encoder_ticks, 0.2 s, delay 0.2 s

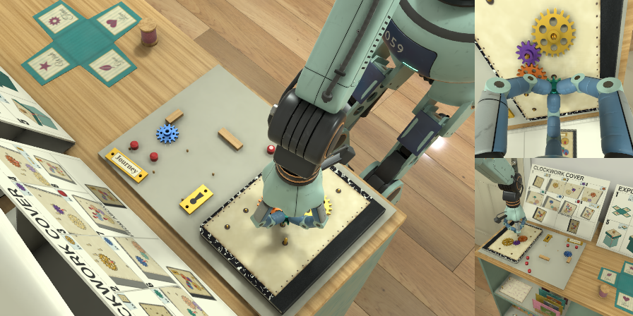R joints -18 37 88 -4 46 -32, 511 176 853, 0 0 -100, 60 80 0, 9, tips 0 -12 132, 11 6 132, -10 6 132. Torso joints 240. Camera 839 442 1713, -33 -39 -86, -80 60 3
1840,2469,3048,1998,2572,1680,9,0,-12,132,11,6,132,-10,6,132,240

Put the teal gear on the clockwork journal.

1841,2471,3047,2001,2570,1688,0,0,-2,125,-3,-3,120,3,-2,121,240
